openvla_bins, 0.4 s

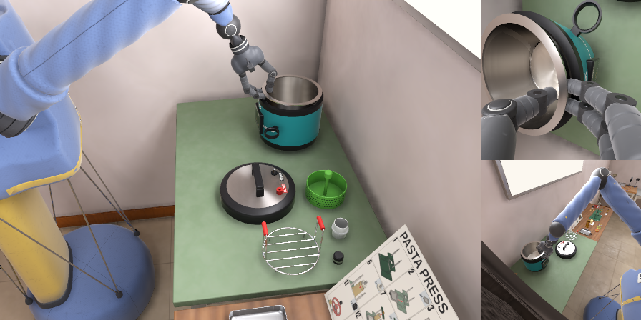R 84 -246 1349, 46 63 63, -88 43 21, 8, tips 0 -16 176, 15 14 178, -15 14 178. Base. Camera 916, -3 -75 -66

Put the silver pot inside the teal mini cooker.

128 126 126 128 128 128 82 128 116 128 128 147 127 128 147 127 128 128 128
